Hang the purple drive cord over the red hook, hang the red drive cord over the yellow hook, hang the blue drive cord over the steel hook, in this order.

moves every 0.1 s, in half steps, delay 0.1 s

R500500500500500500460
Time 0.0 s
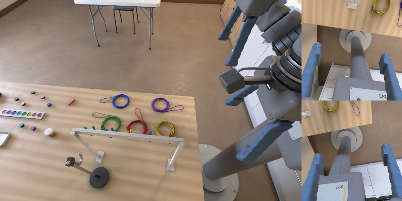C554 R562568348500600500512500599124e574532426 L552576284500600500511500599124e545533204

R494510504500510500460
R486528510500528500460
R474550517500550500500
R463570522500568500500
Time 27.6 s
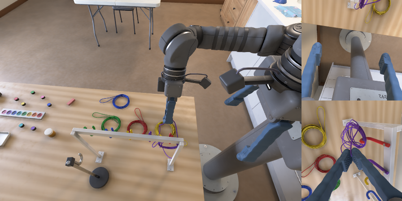C554 R515611306496593462492462408000e548585400 L552576284500600500511500599124e545533204

hold
hold
hold
hold
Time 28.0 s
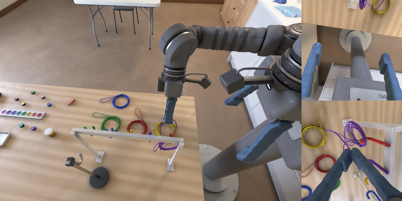C554 R515611306496593463492462408000e548585400 L552576284500600500511500599124e545533204

hold
hold
hold
hold
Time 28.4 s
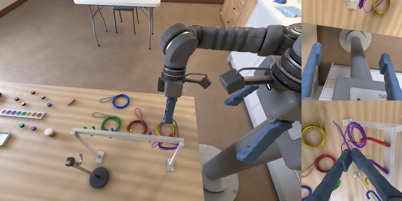C554 R515611306496593463492462408000e548585401 L552576284500600500511500599124e545533204

hold
hold
hold
hold
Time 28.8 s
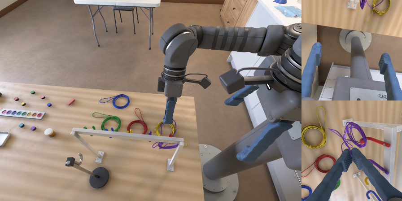C554 R515611306496593463492462408000e548585401 L552576284500600500511500599124e545533204

hold
hold
hold
hold
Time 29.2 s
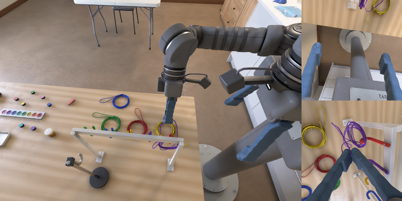C554 R515611306496593463492462408000e548585401 L552576284500600500511500599124e545533204

hold
hold
hold
hold
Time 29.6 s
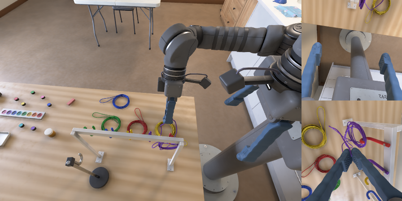C554 R515611306496593463492462408000e548585401 L552576284500600500511500599124e545533204

hold
hold
hold
hold
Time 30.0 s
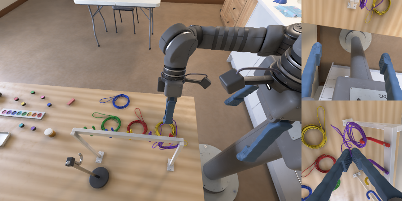C554 R515611306496593463492462408000e548585401 L552576284500600500511500599124e545533204

hold
hold
hold
hold
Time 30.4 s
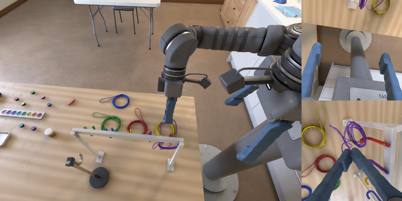C554 R515611306496593462492462408000e548585401 L552576284500600500511500599124e545533204

hold
hold
hold
hold
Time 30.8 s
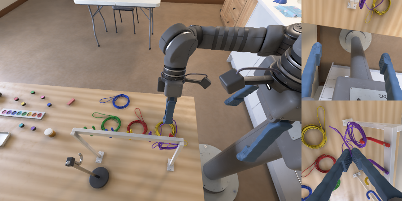C554 R515611306496593462492462408000e548585401 L552576284500600500511500599124e545533204

hold
hold
hold
hold
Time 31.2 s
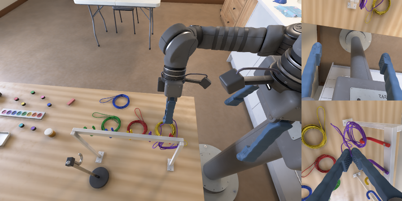C554 R515611306496593463492462408000e548585401 L552576284500600500511500599124e545533204

hold
hold
hold
hold
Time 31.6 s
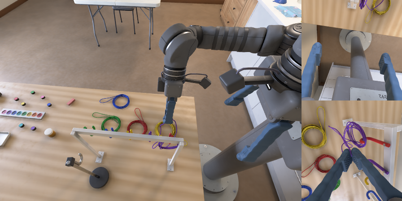C554 R515611306496593463492462408000e548585401 L552576284500600500511500599124e545533204

hold
hold
hold
hold
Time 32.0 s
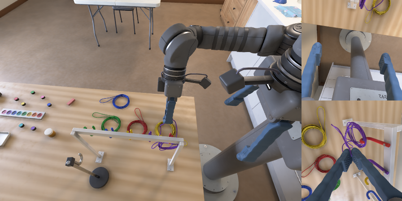C554 R515611306496593463492462408000e548585401 L552576284500600500511500599124e545533204

hold
hold
hold
hold
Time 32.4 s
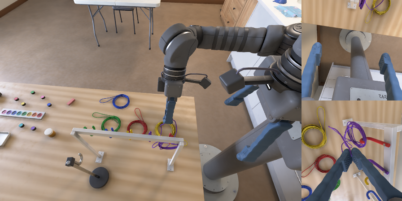C554 R515611306496593463492462408000e548585401 L552576284500600500511500599124e545533204

hold
hold
hold
R498500474
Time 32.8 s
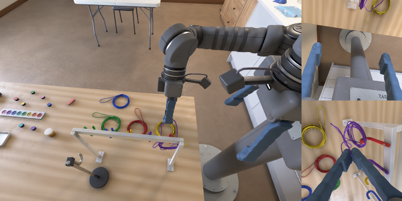C554 R515611306496593463492462408000e548585401 L552576284500600500511500599124e545533204

R495500450
R493500430
R491502430
R484508446
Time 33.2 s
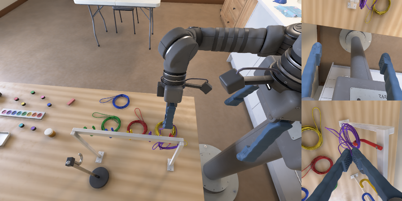C554 R515611300497593463492462408000e546585395 L552576284500600500511500599124e545533204

R476518463
R479532480
R487544494
R496536499
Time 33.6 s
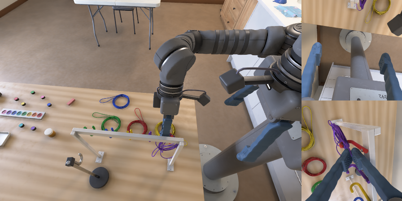C554 R512613293497593463492463408000e544585388 L552576284500600500511500599124e545533204

R499522502
hold
hold
hold
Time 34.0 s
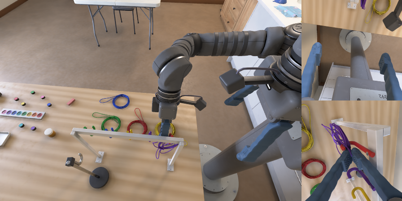C554 R511618293496593463492462408000e544588389 L552576284500600500511500599124e545533204

hold
hold
hold
hold
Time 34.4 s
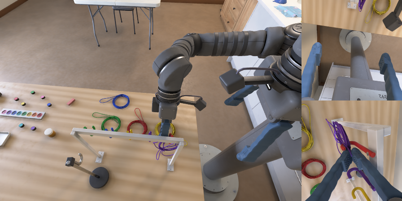C554 R511618293496593463492462408000e544588389 L552576284500600500511500599124e545533204

hold
hold
hold
hold
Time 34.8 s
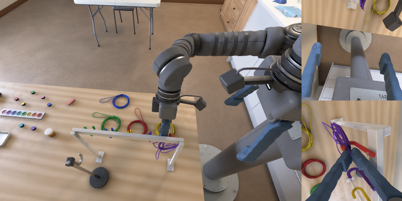C554 R511618293496593463492462408000e544588389 L552576284500600500511500599124e545533204

hold
hold
hold
hold
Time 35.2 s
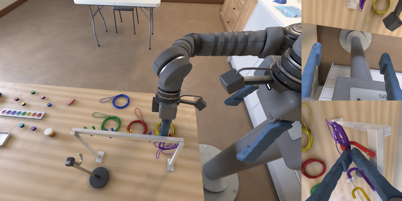C554 R511618293496593463492462408000e544588389 L552576284500600500511500599124e545533204

hold
hold
hold
hold
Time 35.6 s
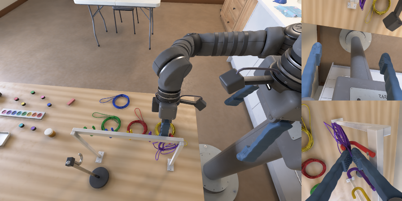C554 R511618293496593463492462408000e544588389 L552576284500600500511500599124e545533204

hold
hold
hold
hold
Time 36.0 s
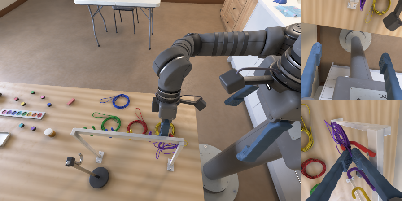C554 R511618293496593463492462408000e544588389 L552576284500600500511500599124e545533204

hold
hold
hold
hold
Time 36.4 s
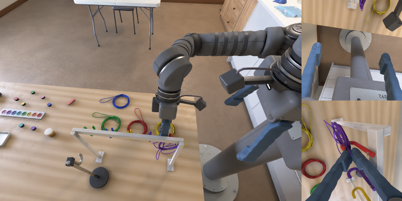C554 R511618293496593463492462408000e544588389 L552576284500600500511500599124e545533204

hold
hold
hold
hold
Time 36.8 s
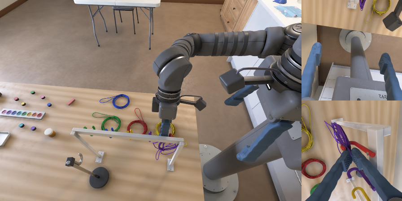C554 R511618293496593463492462408000e544588389 L552576284500600500511500599124e545533204

hold
hold
hold
hold
hold
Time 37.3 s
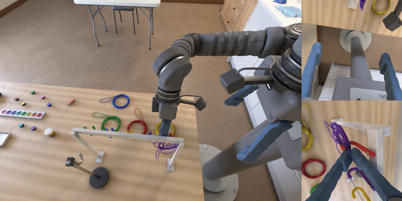C554 R511618293496593463492462408000e544588389 L552576284500600500511500599124e545533204

hold
hold
hold
hold
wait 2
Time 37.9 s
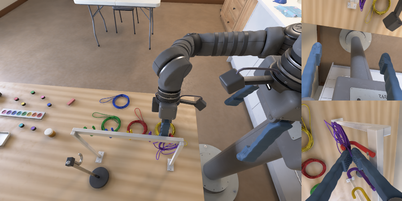C554 R511618293496593463492462408000e544588389 L552576284500600500511500599124e545533204

hold
hold
hold
hold
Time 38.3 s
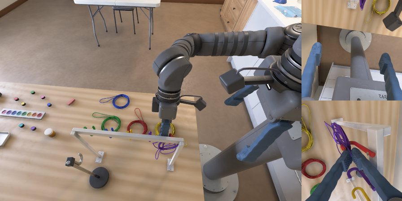C554 R511618293496593463492462408000e544588389 L552576284500600500511500599124e545533204

hold
hold
R501502504500500500513
R500502506
R501502509
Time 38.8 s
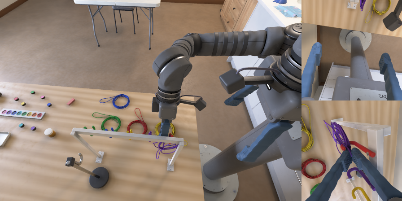C554 R511618293496593463492462408000e544588389 L552576284500600500511500599124e545533204

R499502508
R500498506
R500492506
R501472511
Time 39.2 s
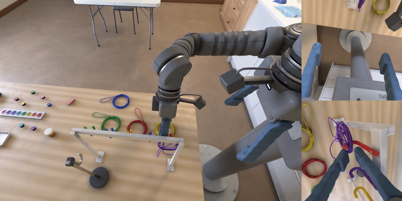C554 R511618294496593462492462408013e545588390 L552576284500600500511500599124e545533204

R501450521500500500511
R505434554e506466538
R508432585
R510446604
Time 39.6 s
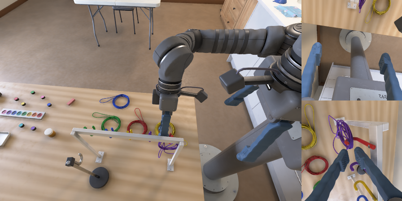C554 R512612298496593462492462408013e545584393 L552576284500600500511500599124e545533204

R509466602
R506482571
hold
R502498513
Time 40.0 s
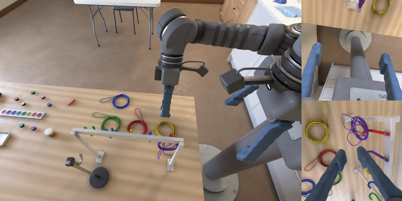C554 R513605313496592462492462408024e549581405 L552576284500600500511500599124e545533204

R501500503
hold
hold
hold
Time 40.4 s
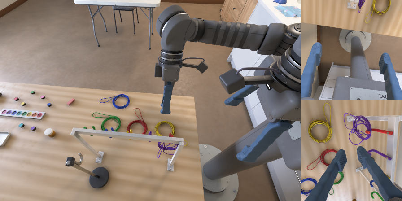C554 R513604315496593462492462408024e550581407 L552576284500600500511500599124e545533204

hold
R501500517501486504510
R500504534501470511500
R488518542500450519500
R472540539500436525500
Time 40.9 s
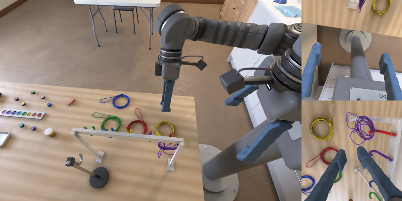C554 R513605318497593462502462407024e551580408 L552576284500600500511500599124e545533204

R451564528501428528500
R434582516501426528500
R422594506501424528500e492528480
R418600500501424530500
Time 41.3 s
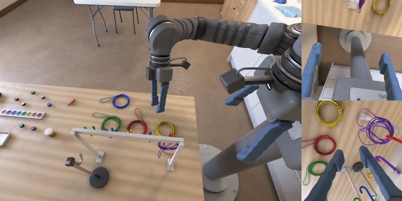C554 R505615323498592462543466417034e553581412 L552576284500600500511500599124e545533204

R417602498501424530500
R415604497500424532500
R415604497500426532500
R414604499500426532500
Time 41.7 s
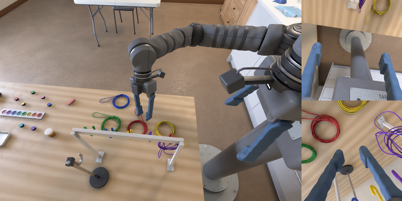C554 R491632322501592462580476444034e550586406 L552576284500600500511500599124e545533204

R415602497500426532500
R415602497503426530500
R425590497501434528500
R439574499501446523500
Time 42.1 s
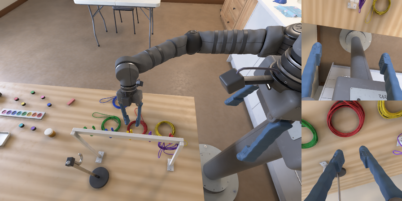C554 R477649322502592462598491483034e546589395 L552576284500600500511500599124e545533204

R460546500501466517500
R479524499
hold
hold
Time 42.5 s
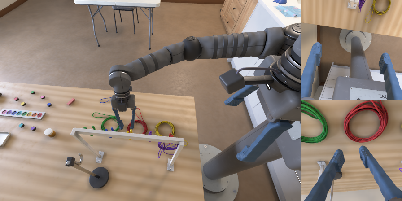C554 R471656322501593462600500502034e544590385 L552576284500600500511500599124e545533204

hold
hold
R498524499
R496548499
R496572499
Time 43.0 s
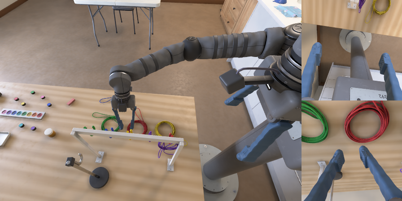C554 R471657322501593463600500502034e544591385 L552576284500600500511500599124e545533204

R496578501
R497566501
R498550499500500500482
R498528499
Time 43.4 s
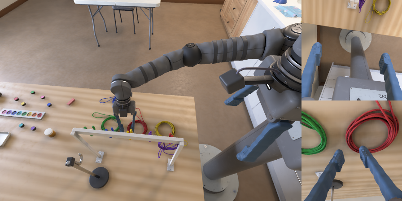C554 R470669322501593462600500502034e545596381 L552576284500600500511500599124e545533204

R499516502502502501476
R501508515504510501500
R502504532506522500500
R503502549506534500500
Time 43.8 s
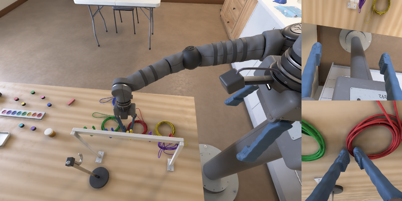C554 R470673322500593463600500501010e545598380 L552576284500600500511500599124e545533204

R503500562509542499500e521512570
R505500569509546499500
R506502571509546497500
R509502570509546497500
